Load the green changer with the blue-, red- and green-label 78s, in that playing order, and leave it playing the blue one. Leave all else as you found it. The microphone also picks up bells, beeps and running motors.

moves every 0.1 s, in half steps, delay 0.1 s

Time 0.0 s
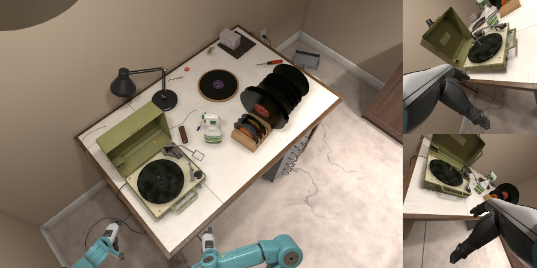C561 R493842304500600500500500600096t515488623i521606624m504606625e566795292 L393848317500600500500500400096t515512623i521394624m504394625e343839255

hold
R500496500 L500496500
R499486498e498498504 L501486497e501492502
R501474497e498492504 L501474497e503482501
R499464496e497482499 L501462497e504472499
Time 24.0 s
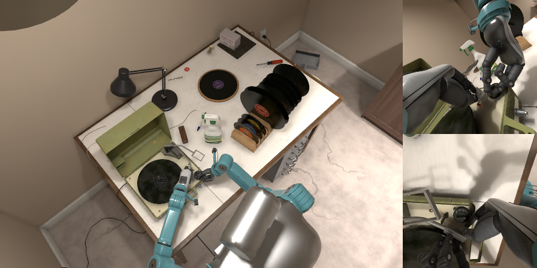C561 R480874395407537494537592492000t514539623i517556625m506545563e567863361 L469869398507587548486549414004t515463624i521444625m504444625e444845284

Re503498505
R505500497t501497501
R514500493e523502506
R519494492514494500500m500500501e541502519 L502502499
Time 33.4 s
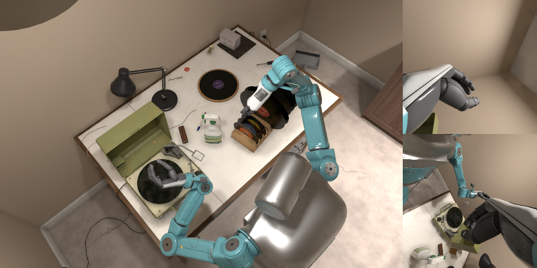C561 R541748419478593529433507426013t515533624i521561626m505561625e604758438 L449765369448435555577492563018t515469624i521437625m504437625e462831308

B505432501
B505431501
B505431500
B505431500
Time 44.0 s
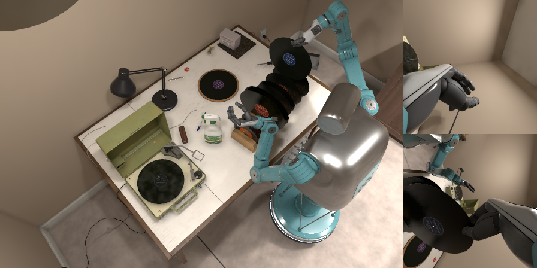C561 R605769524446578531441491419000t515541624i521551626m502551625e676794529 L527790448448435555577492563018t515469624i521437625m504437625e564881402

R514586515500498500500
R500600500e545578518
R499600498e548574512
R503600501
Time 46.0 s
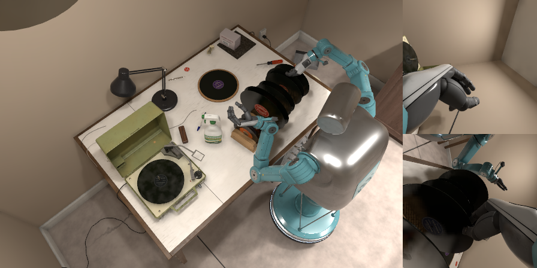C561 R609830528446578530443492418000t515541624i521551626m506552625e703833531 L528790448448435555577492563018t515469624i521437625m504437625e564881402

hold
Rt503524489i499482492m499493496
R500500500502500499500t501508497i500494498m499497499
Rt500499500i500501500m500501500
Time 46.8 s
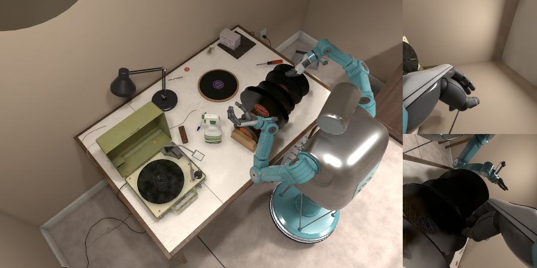C561 R609830528446578531443493418000t515538624i521553626m506554625e703833531 L528790448448435555577492563018t515469624i521437625m504437625e564881402

Rt500490500i500511499m500511500
Rt500492500i500515499m499509500
Ri501515499m498506500
Rt500498500i501514500
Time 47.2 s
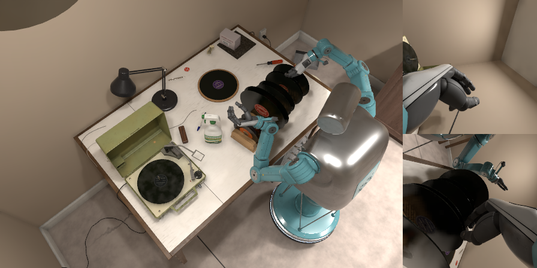C561 R609829529446578531443493418019t515530624i520563624m505564625e703833531 L528790448448435555577492563018t515469624i521437625m504437625e564881402

Ri501508501
Ri500498501
Ri500494501
hold
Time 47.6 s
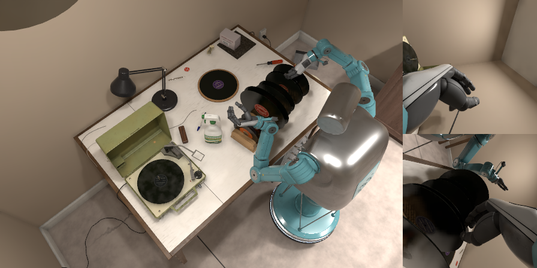C561 R609830528446578531443493418023t515529624i521570625m505565625e703833531 L528790448448435555577492563018t515469624i521437625m504437625e564881402

R498500497
R494500494
R492500491
R493500493
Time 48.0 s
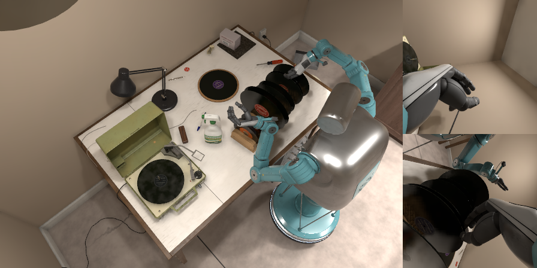C561 R608830527446579531443493418021t515529624i521565625m505565625e702833531 L528790448448435555577492563018t515469624i521437625m504437625e564881402

R497498495
hold
R500500500
hold
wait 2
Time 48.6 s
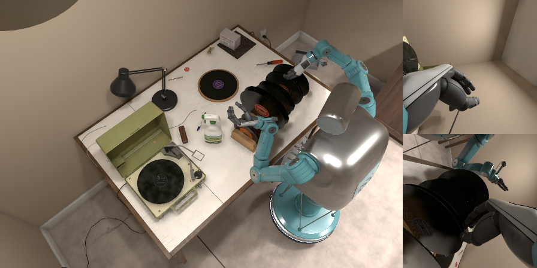C561 R607830527446578531443493418021t515529624i521565625m505565625e702833531 L528790448448435555577492563018t515469624i521437625m504437625e564881402

R501506502502504499500
R502514503505506497500
R501520502
R500522500502502499500
R500522500
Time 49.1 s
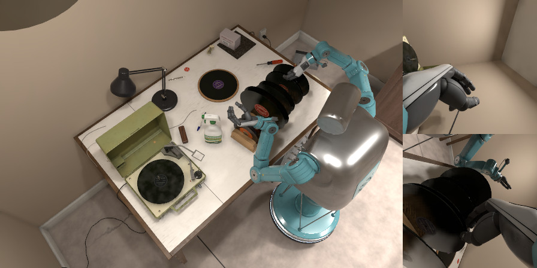C561 R607832527448578534441496420021t515529624i521565625m505565625e703833531 L528790448448435555577492563018t515469624i521437625m504437625e564881402

R502520499
R502514499
R500506500
hold
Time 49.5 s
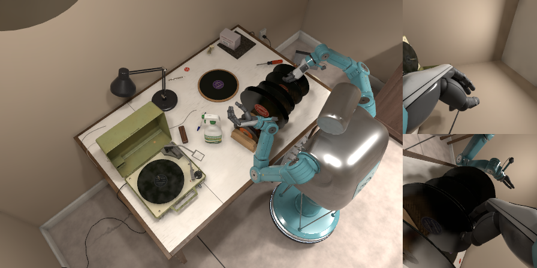C561 R608836527449578535440496420021t515529624i521565625m505565625e704835530 L528790448448435555577492563018t515469624i521437625m504437625e564881402

Rt500502500i500498500m500497500
Rt500504500i500496500m500495500
Ri500496500
Rt500504500i500496500m500495500
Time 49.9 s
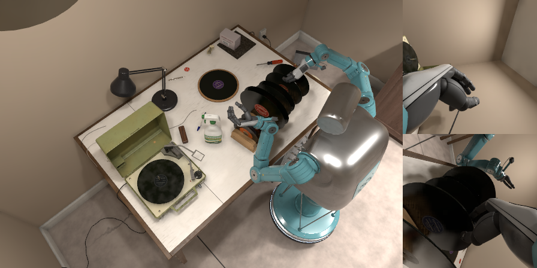C561 R608836527449578535440496420018t515530624i521564625m505562625e704835530 L528790448448435555577492563018t515469624i521437625m504437625e564881402

Rt500504500i500496500m500495500
Rt500504500i500496500m500495500
Rt500504500i500495500m500495500
Rt500504500i500495500m500495500
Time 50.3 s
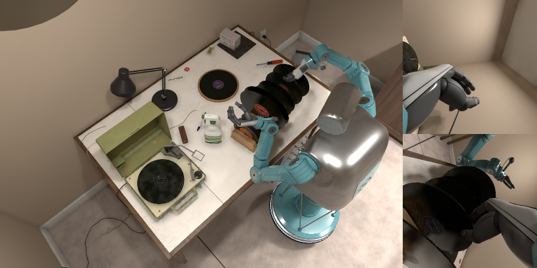C561 R608836527449578534440496420008t515535624i521559625m505556626e704835530 L528790448448435555577492563018t515469624i521437625m504437625e564881402

Rt500504500i500495500m500495500
Rt500499500i500495500m500499499
Rt500504498i500498499m500498498
Rt501515495i499493497m500495497
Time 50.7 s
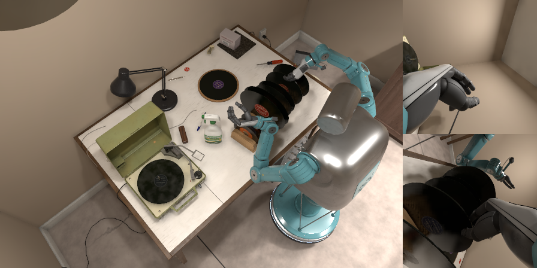C561 R608836527448578535440496420002t515537625i521554626m505553626e704835530 L528790448448435555577492563018t515469624i521437625m504437625e564881402

Rt503526489i499487493m500492496
Rt504532484i498481490m500489494
Rm501488494
Ri497481490
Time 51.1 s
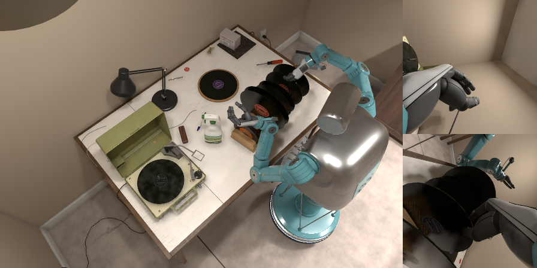C561 R607837527449579534440496420000t516540624i522552625m503553625e704835530 L528790448448435555577492563018t515469624i521437625m504437625e564881402

hold
hold
R500498500
R501486502
R502470503498500501500
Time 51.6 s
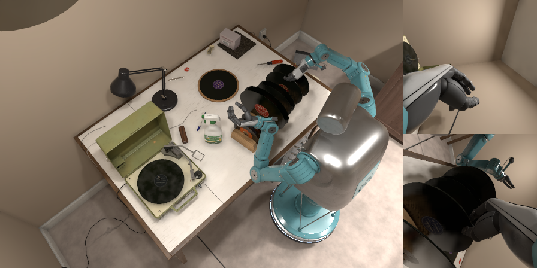C561 R607836527448578534440496420000t516540623i522553625m507553625e704835530 L528790448448435555577492563018t515469624i521437625m504437625e564881402

R504460502497500502500
R505458504497500502500
R505452504497500502500
R503446505498502504500
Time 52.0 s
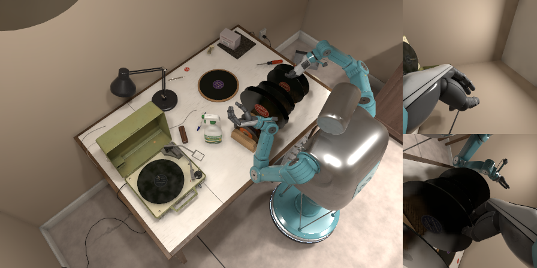C561 R608830528448579533441494420000t516540623i522553625m507553625e703833531 L528790448448435555577492563018t515469624i521437625m504437625e564881402

R506442506
R506442506498500501500
R504460502
R501484502498500501500t503529485m498487493
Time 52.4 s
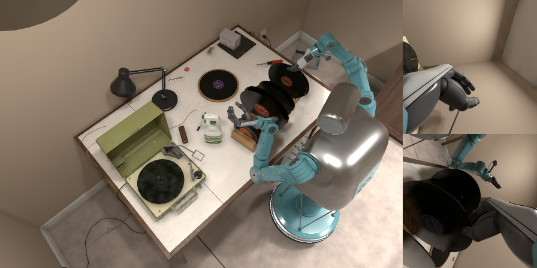C561 R609818529447578532440492420000t516540623i522553625m507553625e699828533 L528790448448435555577492563018t515469624i521437625m504437625e564881402

R500498500
hold
hold
Rm502489494
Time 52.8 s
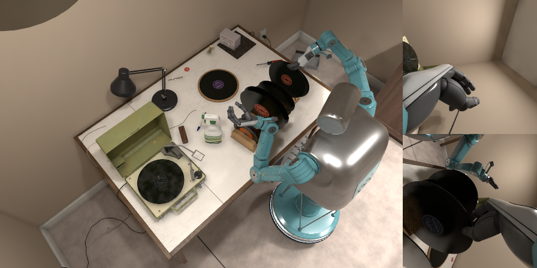C561 R609816529446578531440491420000t516540624i522553625m502552625e698827533 L528790448448435555577492563018t515469624i521437625m504437625e564881402

hold
hold
hold
hold
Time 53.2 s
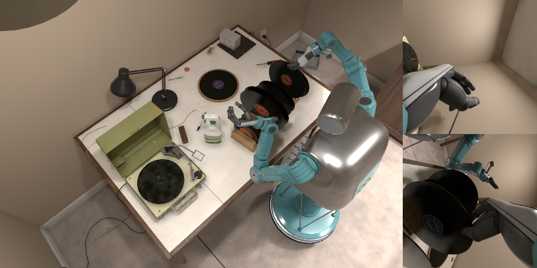C561 R609816529446578531440491420000t516540624i522553625m501551625e698827533 L528790448448435555577492563018t515469624i521437625m504437625e564881402

hold
hold
hold
hold
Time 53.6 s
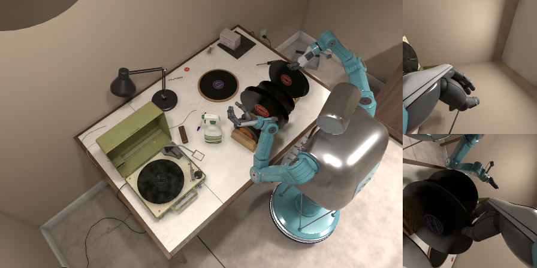C561 R609816529446578531440491420000t516540624i522553625m501551625e698827533 L528790448448435555577492563018t515469624i521437625m504437625e564881402

hold
Rt502530485i497480489m504489493
hold
hold
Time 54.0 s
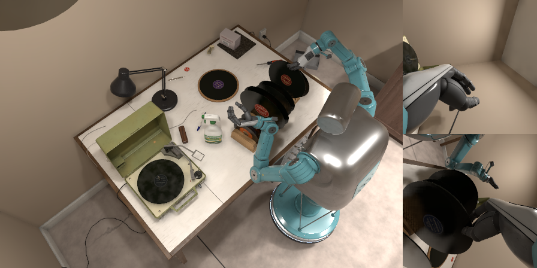C561 R609816529446578531440491420000t516540624i522553625m502552625e698827533 L528790448448435555577492563018t515469624i521437625m504437625e564881402

Ri497480490m498489494
hold
hold
hold
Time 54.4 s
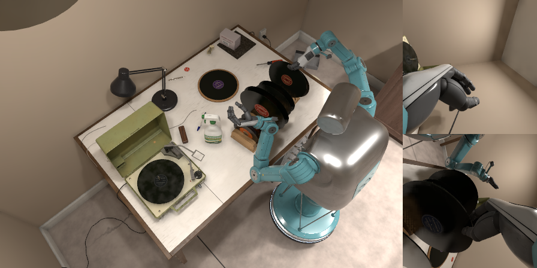C561 R609816529446578531440491420000t516540623i522553625m503552625e698827533 L528790448448435555577492563018t515469624i521437625m504437625e564881402

Rm503488493
hold
hold
hold
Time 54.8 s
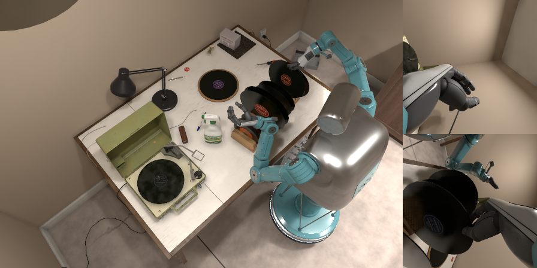C561 R609816529446578531440491420000t516540623i521553625m501551625e698827533 L528790448448435555577492563018t515469624i521437625m504437625e564881402

hold
R488498486500498500500
R477498472499496503500
R471498466t502529485i498479489m504488493
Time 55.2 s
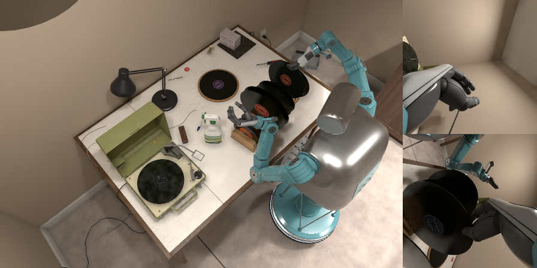C561 R608816527446578531441491420000t516540623i521553625m501552625e696828533 L528790448448435555577492563018t515469624i521437625m504437625e564881402

R473500465498496501500
R474500467498496501500
R474498467497496502500t501529485m502488494e479498501
R474498467497496502500
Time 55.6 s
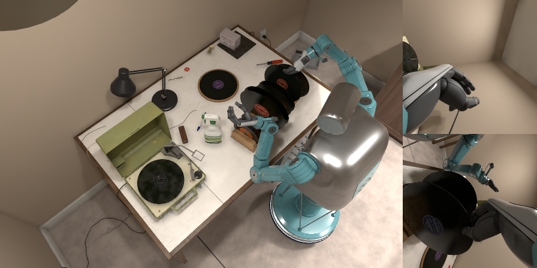C561 R602817521444578529443490418000t516540623i521553625m504552625e692828533 L528790448448435555577492564018t515469624i521437625m504437625e564881402

R476502470499496503500
R485512481m498490495
R495522492
R499528498
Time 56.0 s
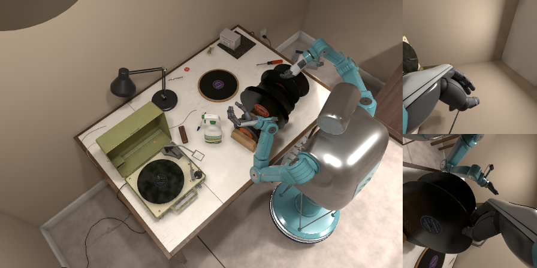C561 R597819515443577527445488417000t515540623i521553625m505553626e688829533 L527790448448435555577492563018t515469624i521437625m504437625e564881402

R500528500t502529486m501487493
R501528497502500496500
R501528497507500493500
R499528498507500493500
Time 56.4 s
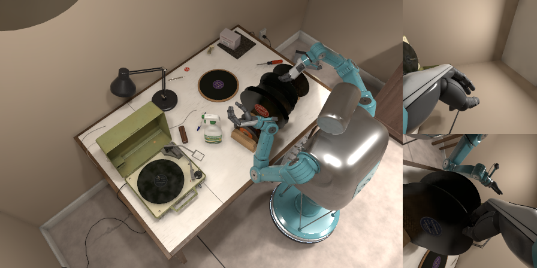C561 R597825515444578528445490417000t514540624i521553625m502552625e690832533 L528790448448435555577492563018t515469624i521437625m504437625e564881402

R500526500506500494500m503487492
R502516499
R502504499m502488493
Rt501530485m497491496
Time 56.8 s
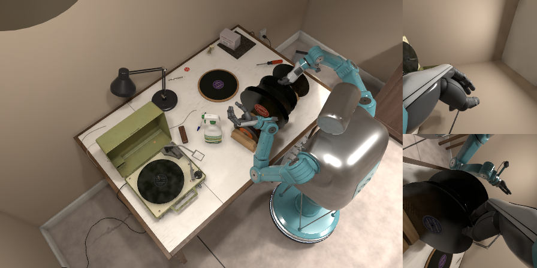C561 R597830515447579531445495417000t516539624i521552625m508551625e690833533 L527790448448435555577492563018t515469624i521437625m504437625e564881402

hold
R500500500t501523490i498485493m497493497
Rt501508498i500495498m501497499
Rt501499500i502500500m503500499
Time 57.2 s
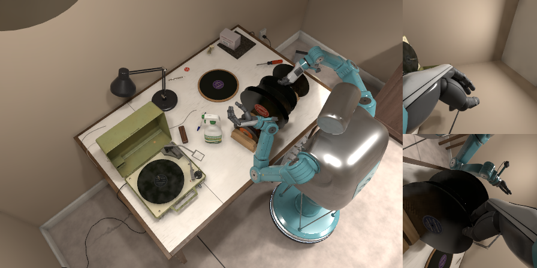C561 R597830515447579531445495417000t515539624i520552625m505552626e690833533 L528790448448435555577492563018t515469624i521437625m504437625e564881402

Rt501499500i504501500m503501499
Rt500499499i501502500m503502499
Rt500499500i500503500m502502500
Rt500495499i500507500m501507500
